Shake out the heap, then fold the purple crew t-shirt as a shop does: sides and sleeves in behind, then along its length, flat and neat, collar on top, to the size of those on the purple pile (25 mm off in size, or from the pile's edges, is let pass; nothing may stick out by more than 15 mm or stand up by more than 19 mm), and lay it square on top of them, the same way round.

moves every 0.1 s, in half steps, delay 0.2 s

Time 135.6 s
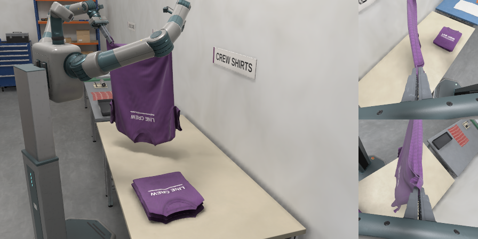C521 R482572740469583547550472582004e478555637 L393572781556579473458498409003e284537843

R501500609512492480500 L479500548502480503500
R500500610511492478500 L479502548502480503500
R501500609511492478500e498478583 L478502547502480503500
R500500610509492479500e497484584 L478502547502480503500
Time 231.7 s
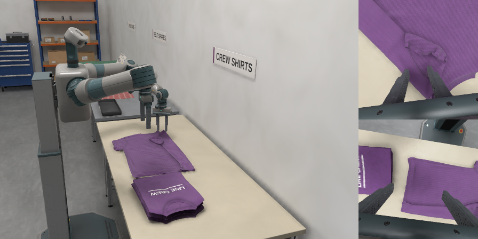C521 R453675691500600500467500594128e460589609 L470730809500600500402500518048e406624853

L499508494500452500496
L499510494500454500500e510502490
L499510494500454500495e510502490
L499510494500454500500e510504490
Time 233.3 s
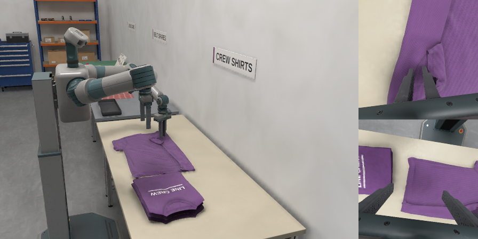C521 R453675691500600500467500594128e460589609 L470741806500600500430500428021e410631849

hold
hold
hold
hold
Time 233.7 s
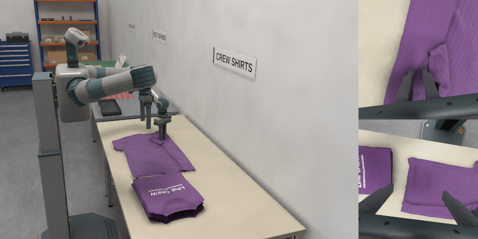C521 R453675691500600500467500594128e460589609 L471747806500600500431500428021e410635848

hold
L497500499
hold
L497502499
L497502499
L498504501
hold
L498504501
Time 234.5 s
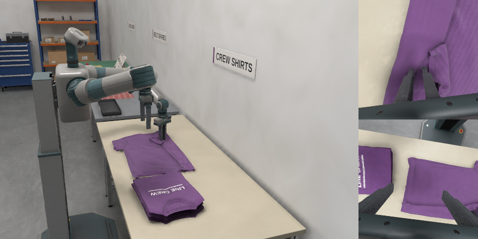C521 R453675691500600500467500594128e460589609 L470747806500600500431500428021e410636848

L496502497500500500510
L492502493
L488500491500500500521
L487500489
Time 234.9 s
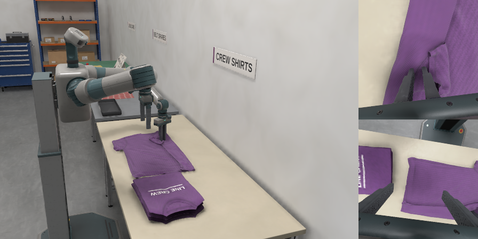C521 R453675691500600500467500594128e460589609 L471748806500600500431500428021e410636847

L487500489500500500511
L486500487
L484500488500500500511
L484500488
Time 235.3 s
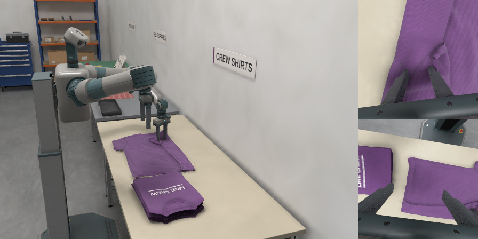C521 R453675691500600500467500594128e460589609 L469748804500600500431500428052e410636847

L484500488500500500511
L486500487
L486500487500500500511
L486500487
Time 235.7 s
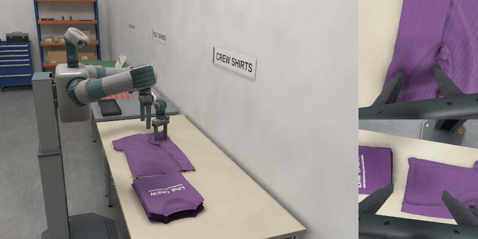C521 R453675691500600500467500594128e460589609 L467748802500600500431500428074e410636848

L487500489500500500511
L484500488
L484500488498500501511
L484500488
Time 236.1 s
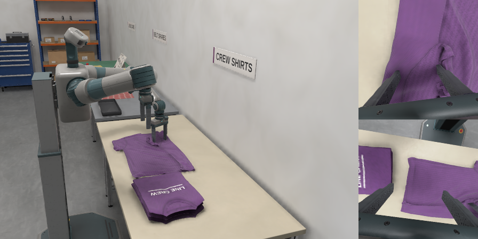C521 R453675691500600500467500594128e460589609 L465748800500600501431501428095e410636848

L487500489500500500511
L486500487
L486500487500500500511
L486500487
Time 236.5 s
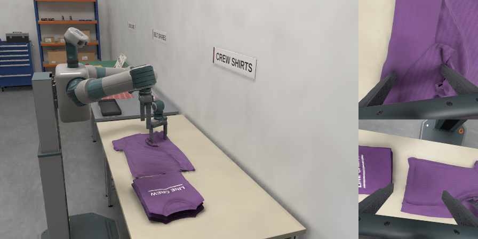C521 R453675691500600500467500594128e460589609 L463748798500600500431500428117e410636848

L488498491
L490494494
hold
L497494499
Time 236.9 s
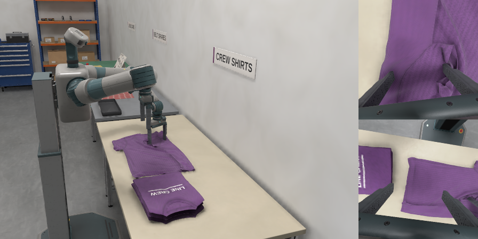C521 R453675691500600500467500594128e460589609 L462748796500600500431500428128e410636848

hold
hold
hold
hold
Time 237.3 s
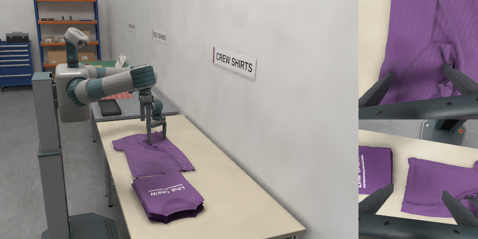C521 R453675691500600500467500594128e460589609 L461747796500600500431500428128e410635848

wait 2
L497500499
L497502499
L497504499
L498504501
L498504501
hold
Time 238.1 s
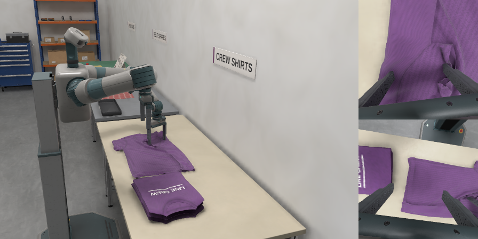C521 R453675691500600500467500594128e460589609 L461748796500600500431500428128e410635848

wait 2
L499502503
L501502506
L505502509
L507502512
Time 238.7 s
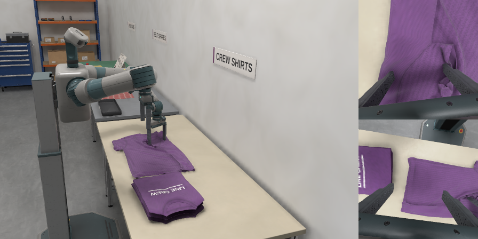C521 R453675691500600500467500594128e460589609 L461748796500600500431500428128e410636848

L507502512
L508502514
L507502512
L508502514
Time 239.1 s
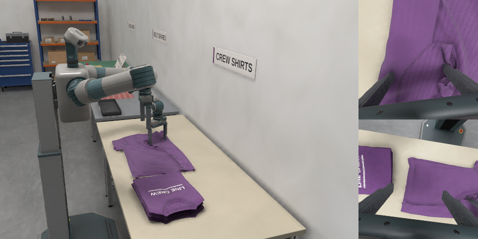C521 R453675691500600500467500594128e460589609 L463748798500600500431500428128e410636848

L507502512
L508502514
L507502512
L508502514
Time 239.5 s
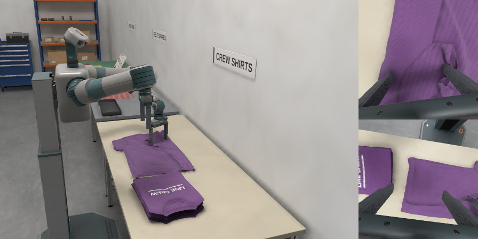C521 R453675691500600500467500594128e460589609 L464748799500600500431500428128e410636848

L507502512
L507502512
L506502510
hold
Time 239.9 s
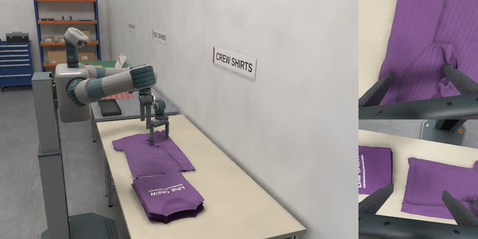C521 R453675691500600500467500594128e460589609 L466748801500600500431500428128e410636848

L500502504
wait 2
L498488501
L498476501
L497456502
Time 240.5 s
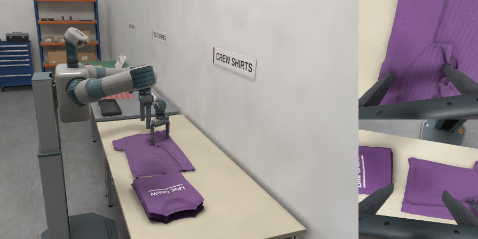C521 R453675691500600500467500594128e460589609 L466748802500600500431500428128e410636848

L496438500500502500500
L492424498500512500500
L489416497500520500500
L484414495500528500500
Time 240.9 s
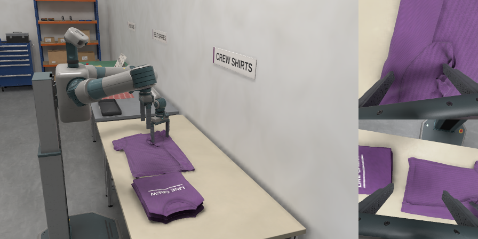C521 R453675691500600500467500594128e460589609 L466743802500600500431500428128e409633849

L485412497500530500500
L484412495500530500500e488446511
L483412494500530500500e489442509
L483412494500530500500
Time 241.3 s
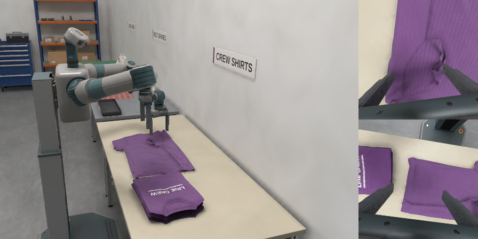C521 R453675691500600500467500594128e460589609 L465729802501600500422501438128e406625852

L483414494500530500500
L484418495501530502500
L484424495501528502500
L487436498501524502500
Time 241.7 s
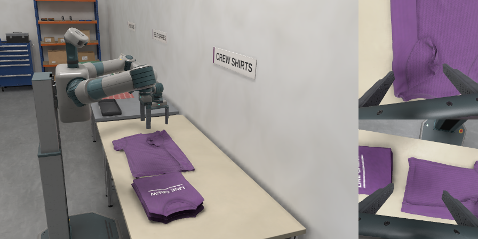C521 R453675691500600500467500594128e460589609 L462715801501600500412501452128e404615854

L489448497498518501500
L493468499
L495482498
L496494500500502500500
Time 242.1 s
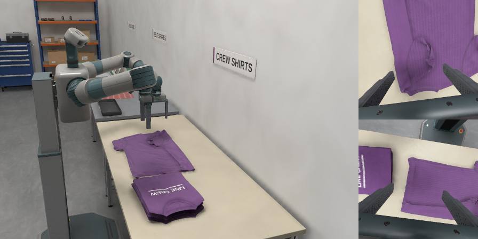C521 R453675691500600500467500594128e460589609 L460704800501600500406501465128e401609856

hold
hold
L497498499
L497502499500500500493
L497510499
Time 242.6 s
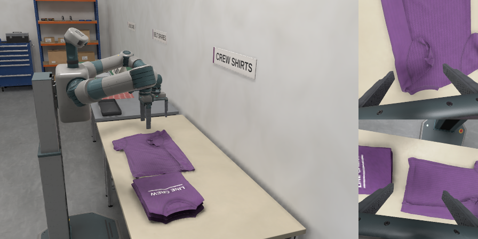C521 R453675691500600500467500594128e460589609 L460702800500600500406500467128e401608856

L497520499500500500484
L497532499
L497540499500500500485
L497546499
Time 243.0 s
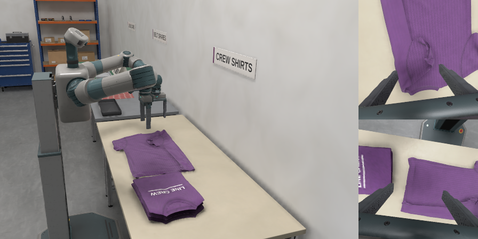C521 R453675691500600500467500594128e460589609 L460704800500600500406500467107e401609856

L497548499500500500484e512524493
L496550497
L498550497500500500485
L496552497
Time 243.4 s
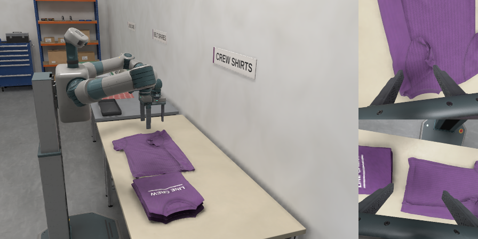C521 R453675691500600500467500594128e460589609 L460711800500600500405500467076e402613855

L496552497500500500484
L497550499
L497550499502500499484
L497550499
